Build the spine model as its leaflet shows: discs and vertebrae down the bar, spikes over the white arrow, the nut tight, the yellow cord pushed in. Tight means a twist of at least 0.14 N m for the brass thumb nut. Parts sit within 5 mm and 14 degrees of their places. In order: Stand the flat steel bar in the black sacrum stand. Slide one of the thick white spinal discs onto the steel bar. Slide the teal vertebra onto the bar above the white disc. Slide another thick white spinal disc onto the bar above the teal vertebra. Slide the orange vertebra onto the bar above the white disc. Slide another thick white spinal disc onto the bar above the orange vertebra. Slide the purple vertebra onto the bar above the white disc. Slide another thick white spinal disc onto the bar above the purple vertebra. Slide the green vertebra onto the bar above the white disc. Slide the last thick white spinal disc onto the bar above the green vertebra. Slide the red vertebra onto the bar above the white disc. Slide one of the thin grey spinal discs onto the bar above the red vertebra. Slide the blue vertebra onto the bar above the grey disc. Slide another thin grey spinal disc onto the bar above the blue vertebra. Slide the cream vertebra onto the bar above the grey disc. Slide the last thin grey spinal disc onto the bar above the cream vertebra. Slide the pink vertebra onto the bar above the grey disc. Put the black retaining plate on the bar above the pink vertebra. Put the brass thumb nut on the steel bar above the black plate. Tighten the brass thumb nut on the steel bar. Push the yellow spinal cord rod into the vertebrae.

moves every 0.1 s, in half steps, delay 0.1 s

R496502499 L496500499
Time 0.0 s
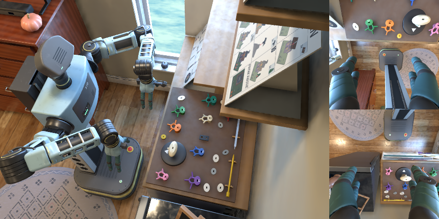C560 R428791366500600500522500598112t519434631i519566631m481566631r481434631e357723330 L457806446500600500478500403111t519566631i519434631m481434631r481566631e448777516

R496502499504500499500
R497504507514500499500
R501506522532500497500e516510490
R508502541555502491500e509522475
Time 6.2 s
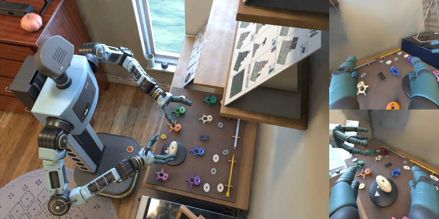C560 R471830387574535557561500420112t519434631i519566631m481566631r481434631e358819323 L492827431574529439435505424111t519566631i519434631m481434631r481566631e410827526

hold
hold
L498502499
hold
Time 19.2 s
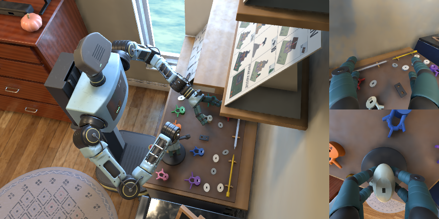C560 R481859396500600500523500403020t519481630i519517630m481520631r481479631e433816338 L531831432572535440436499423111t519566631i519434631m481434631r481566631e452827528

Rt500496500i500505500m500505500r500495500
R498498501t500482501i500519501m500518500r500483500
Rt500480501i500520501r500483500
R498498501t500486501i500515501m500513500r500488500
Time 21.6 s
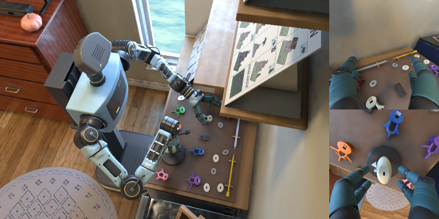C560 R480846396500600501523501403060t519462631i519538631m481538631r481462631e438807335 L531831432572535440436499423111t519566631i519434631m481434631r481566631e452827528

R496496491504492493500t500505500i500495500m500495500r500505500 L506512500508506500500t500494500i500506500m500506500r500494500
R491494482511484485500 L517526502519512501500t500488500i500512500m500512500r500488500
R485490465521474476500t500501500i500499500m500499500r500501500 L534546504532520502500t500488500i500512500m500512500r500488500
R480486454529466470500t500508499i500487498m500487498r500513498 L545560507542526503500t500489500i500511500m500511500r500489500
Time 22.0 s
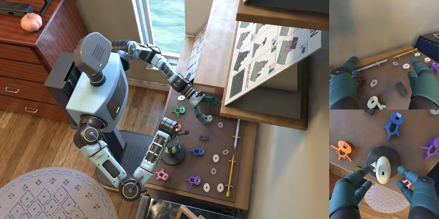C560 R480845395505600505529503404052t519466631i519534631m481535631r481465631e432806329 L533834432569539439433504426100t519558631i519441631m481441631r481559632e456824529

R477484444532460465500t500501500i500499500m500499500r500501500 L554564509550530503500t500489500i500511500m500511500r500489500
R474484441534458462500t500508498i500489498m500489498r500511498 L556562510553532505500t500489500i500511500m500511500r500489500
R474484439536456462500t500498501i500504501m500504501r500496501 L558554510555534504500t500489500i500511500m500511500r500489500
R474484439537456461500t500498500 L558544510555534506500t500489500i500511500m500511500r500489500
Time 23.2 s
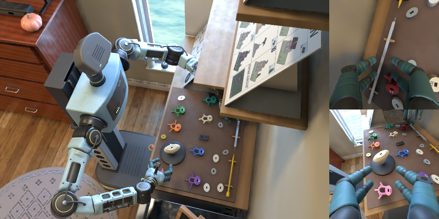C560 R468837364531558575591504459050t519467631i519533631m481533631r481467631e383773311 L563852435533591475406535503027t519521631i519478631m481477631r481522631e489799499

L536474505537522501500t500490497i500515495m500515495r500485495
R497498495 L524480504527516501500t500497500i500505499m500505499r500495499
L513488503516508500500t500491497i500514495m500514495r500486495
R497498503 Lt500505502i500494503m500494503r500506503
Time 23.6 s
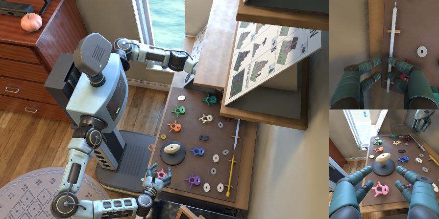C560 R468837361529550582594500466050t519467631i519533631m481533631r481467631e383774311 L570848436530595491408531523011t519514630i519487628m481487628r481513629e492792486

L499498502
hold
hold
hold
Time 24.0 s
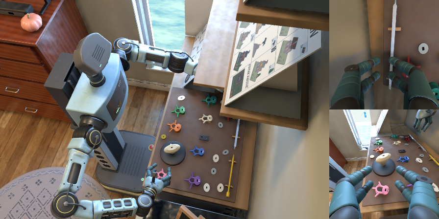C560 R467836361529550582594500466050t519467631i519533631m481533631r481467631e383774311 L570847436530595493408531524019t519518631i519482631m481482631r481517631e492792486

hold
L497498503
R499498504 L497498505
hold
hold
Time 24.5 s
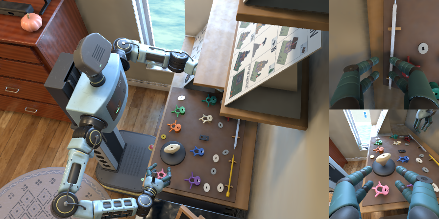C560 R467836361529550582594500466050t519467631i519533631m481533631r481467631e383774311 L570847436530595493408531524021t519519631i519481631m481481631r481518631e492792486

L497498503
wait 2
R497504503 L497504503
R497518503e502522499 L499516502e501512498
R499536502e502542499 L499534502e501532498
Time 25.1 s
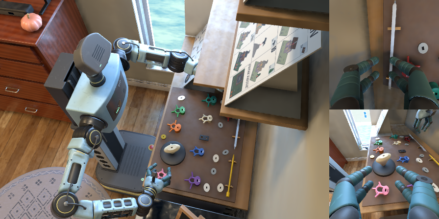C560 R467838362529550582594500466050t519467631i519533631m481533631r481467631e383774311 L570848436530595493408531524021t519519631i519481631m481481631r481518631e492792486

R499550502e502558499 L499550502e501550498
R499554502e502560499 L499554502e499556496
R499552502e502558499 L499552502e499554496
R499540502e502548499 L497540503e499544498
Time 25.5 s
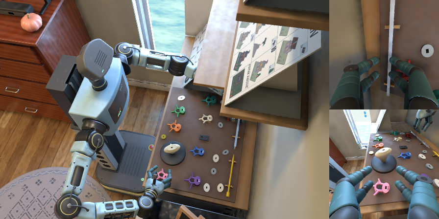C560 R467847362529550582594500466050t519467631i519533631m481533631r481467631e383784311 L570858437530595493408531524021t519519631i519481631m481481631r481518631e492802486

R499524502 L497524503
hold
hold
hold
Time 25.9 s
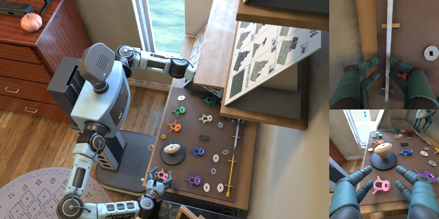C560 R467850362529550582594500466050t519467631i519533631m481533631r481467631e383787311 L570861437530595493408531524021t519519631i519481631m481481631r481518631e492805487

hold
L498500501
L498504499
L497508497
L497510497
L497512497498502501500
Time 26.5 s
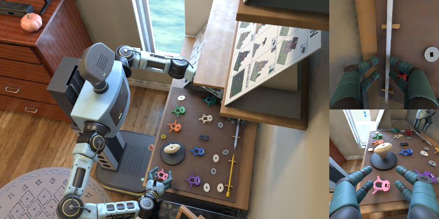C560 R467850362529550582594500466050t519467631i519533631m481533631r481467631e383788311 L570862436530595493408531524021t519519631i519481631m481481631r481518631e492805485

L495512497
L495512497
L497512497
L497512497
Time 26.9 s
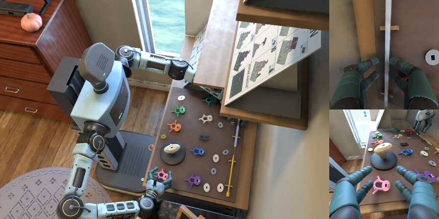C560 R467850362529550582594500466050t519467631i519533631m481533631r481467631e383788311 L570864435530595492408531524021t519519631i519481631m481481631r481518631e491806484

L498510499
L496510501
L497510503
L497510503
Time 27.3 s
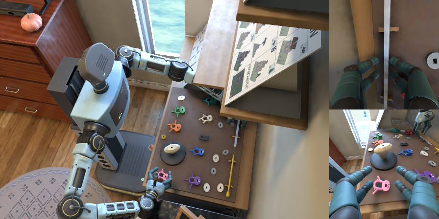C560 R467850362529550582594500466050t519467631i519533631m481533631r481467631e383788311 L570867434530595492408531524021t519519631i519481631m481481631r481518631e491807483

L499510502
L499510502
L499510502
L497510503
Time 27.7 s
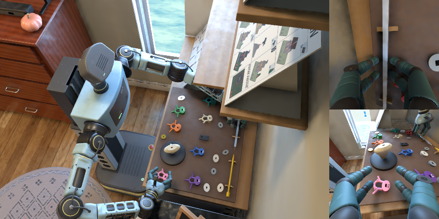C560 R467850362529550582594500466050t519467631i519533631m481533631r481467631e383788311 L570869434530595492408531524021t519519631i519481631m481481631r481518631e491807483

L499498502r500501500
L499498502t500501500
Lt500502500
hold
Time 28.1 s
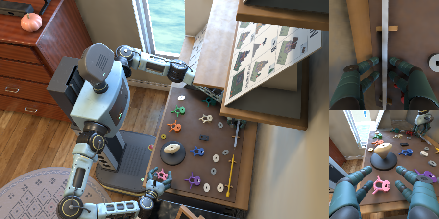C560 R467850362529550582594500466050t519467631i519533631m481533631r481467631e383788311 L570869434529595492408531524021t519519631i519481631m481481631r481518631e491807482

Lr500501500
hold
Lt500496500i500505500m500505500r500496500
hold
Lt500496500i500506500m500506500
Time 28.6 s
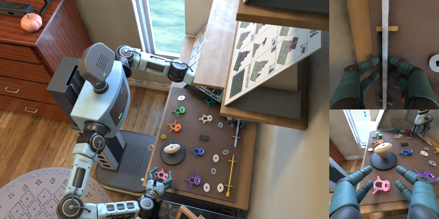C560 R467850362529550582594500466050t519467631i519533631m481533631r481467631e383788311 L570869434530595492408531524016t519517631i519484631m481484631r481517631e491807483

Lt500496500i500506500m500506500r500495500
Lt500496500i500506500m500505500r500495500
Lt500496500i500506500m500506500r500498500
L499496502t500501500i500501500m500506500r500501500
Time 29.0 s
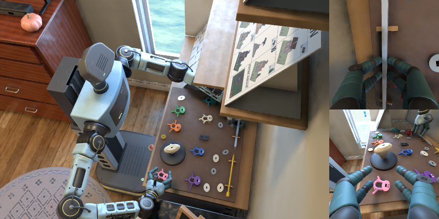C560 R467850362529550582594500466050t519467631i519533631m481533631r481467631e383788311 L570869434530595492408531524008t519513631i519489632m481489632r481514631e491807483

L499490502t500496498i500508496m500507497r500493497
L496476501t500489495i500517491m500515492r500482492
L496448501t500483492i500524486m500522486r500473486
L490426494498500499500t500483492i500523487m500522487r500473486
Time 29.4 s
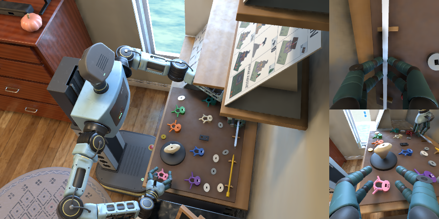C560 R467850362529550582594500466050t519467631i519533631m481533631r481467631e383788311 L570865434530595492408531524004t519512630i519492630m481492631r481513631e491806484

L468418471488500501500
L439424441476498504500t500485493
L417438420467498507500
L404452409461498508500e497520530
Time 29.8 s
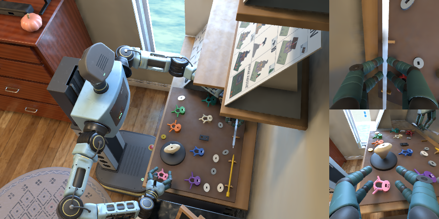C560 R467850362529550582594500466050t519467631i519533631m481533631r481467631e383788311 L561852425529594481407532520004t519512630i519492630m481492630r481512631e492806491

L399460406459498509500
L395462405457498509500
L393460414453496510500
L387456424449496511500
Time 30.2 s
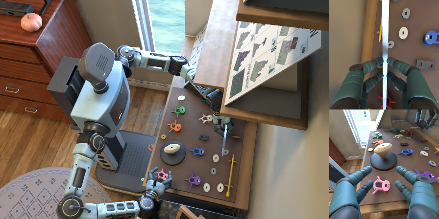C560 R467850362529550582594500466050t519467631i519533631m481533631r481467631e383788311 L543845408525587458406532510004t519512630i519492630m481492630r481512631e490811495

L380452444443496513500
L377448464437498512500
L378446491435498513500
L384446514433496513500e442556594
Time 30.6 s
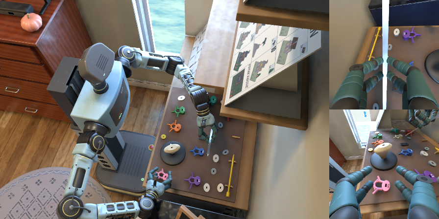C560 R467850362529550582594500466050t519467631i519533631m481533631r481467631e383788311 L522836399522569431404527497004t519512630i519492630m481492630r481512631e484822506

L393448532438496514500
L405452541441498513500
L425462538455500510500
L447474528467500507500
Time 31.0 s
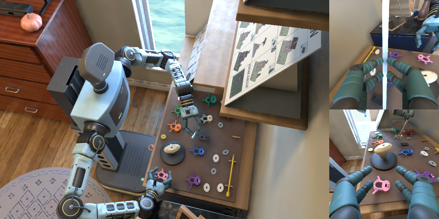C560 R467850362529550582594500466050t519467631i519533631m481533631r481467631e383788311 L505826405520542412402517486004t519512630i519492630m481492630r481512631e472829522

L471486516
hold
hold
L499498502498500501500
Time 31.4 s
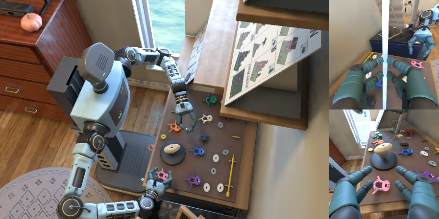C560 R467850362529550582594500466050t519467631i519533631m481533631r481467631e383788311 L502825407519536409402514485004t519512630i519492630m481492630r481512631e469830526

hold
hold
R499496502
R499488502e502490499 L499488502e500488500
R499472502e502474499 L499472502e500472500
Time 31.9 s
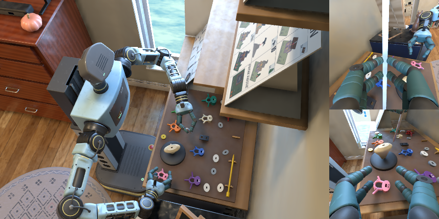C560 R467850362529550582594500466050t519467631i519533631m481533631r481467631e383787311 L502825407519535408402514485004t519512630i519492630m481492630r481512631e469830526

R498454501e500458500 L499452502e502456499
R498440501e498448501 L497440503e503450497
R499440502e498448501 L496440501e503448497
R499442502e500448500 L498442501e503448497
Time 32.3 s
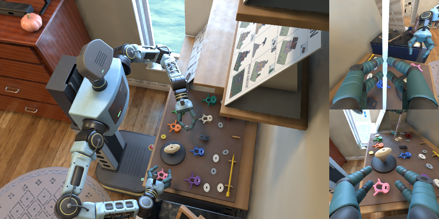C560 R467842362529550582594500466050t519467631i519533631m481533631r481467631e383779311 L502816407519535408402514485004t519512630i519492630m481492630r481512631e469821526

R499448502e500450500 L499446502e502448499
R498454501e502454499 L499452502e498452501
R499466502e504462499 L499466502e494458502
Le496474501
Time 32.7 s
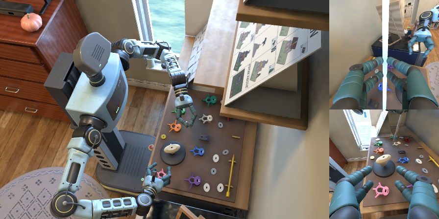C560 R467833362529550582594500466050t519467631i519533631m481533631r481467631e383770311 L502807407519535408402514485004t519512630i519492630m481492630r481512631e469813526

R499494502
hold
hold
hold
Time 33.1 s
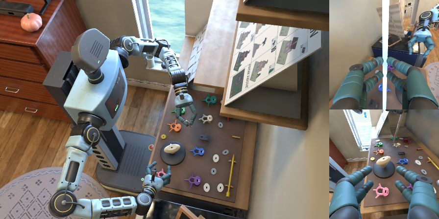C560 R467832362529550582594500466050t519467631i519533631m481533631r481467631e383769311 L502806407519535408402514485004t519512630i519492630m481492630r481512631e469811526

L481494497492496500500
L462488489484492500500
L434482478471484501500
L415474468461480502500
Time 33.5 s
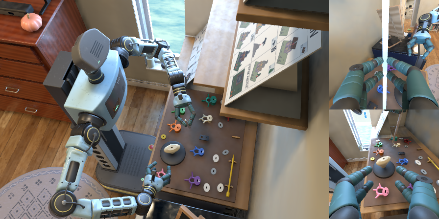C560 R468832362529550582594500466050t519467631i519533631m481533631r481467631e383769311 L498805405522530407403513481004t519512630i519492630m481492630r481512631e464816525

L404472465453476504500
L407474466452474504500
L430492477464480503500i500522488r500474485
L455514487478486502500
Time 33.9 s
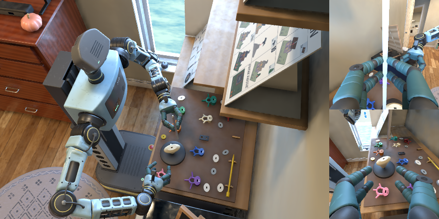C560 R467832362529550582594500466050t519467631i519533631m481533631r481467631e383769311 L483801399535506406406503465004t519512630i519492630m481492630r481512631e440833515

L478528495
L492528500
L497516503
hold
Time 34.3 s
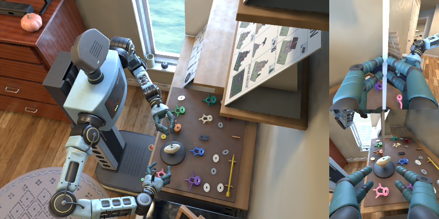C560 R467832362529550582594500466050t519467631i519533631m481533631r481467631e383769311 L479805398539500408408500461004t519512630i519492630m481492630r481512631e432834514

hold
hold
hold
L501504502500504500500
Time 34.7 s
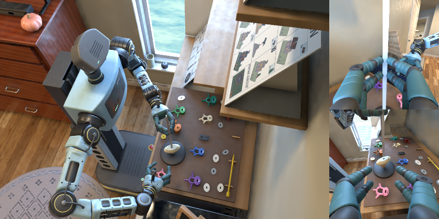C560 R467832362529550582594500466050t519467631i519533631m481533631r481467631e383769311 L479805398539500408408501461004t519512630i519492630m481492630r481512631e432834515

L501510502500506500500
L501512504498506501500
L499510504498504501500
L499506504500504500500
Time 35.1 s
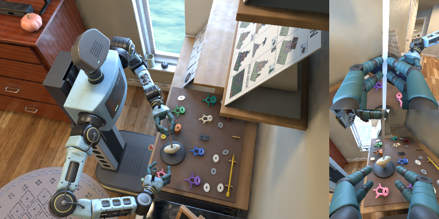C560 R467832362529550582594500466050t519467631i519533631m481533631r481467631e383769311 L479807398536499407407500464004t519512630i519492630m481492631r481512631e434833517

hold
hold
hold
hold
hold
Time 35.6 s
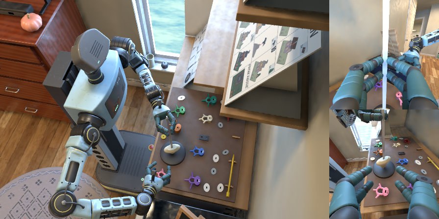C560 R467832362529550582594500466050t519467631i519533631m481533631r481467631e383769311 L479808398535500406406500465004t519512630i519492630m481492631r481512631e436832518

L499496504498502501500
hold
L499500504500502500500
L499506504
L499510504
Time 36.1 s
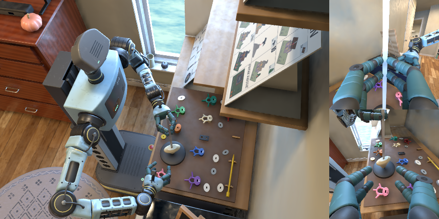C560 R467832362529550582594500466050t519467631i519533631m481533631r481467631e383769311 L479808398534500406406500466004t519512630i519492630m481492631r481512631e437832519

L499512502
L499512502
L499498502
hold
